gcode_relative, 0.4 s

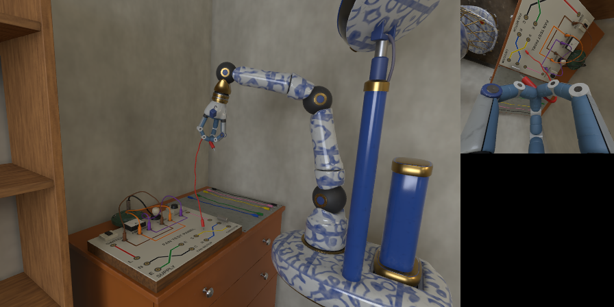R 467 163 1302, 23 6 -97, 97 -2 23, 2, tips 0 -9 130, 8 2 133, -8 2 133. Base. Camera -158 940 1439, 55 -81 -18, -82 -57 4

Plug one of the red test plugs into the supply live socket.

G91 G1 X40.7 Y57.7 Z-68.9 A-1.7 B4.0 C2.2 S0.0
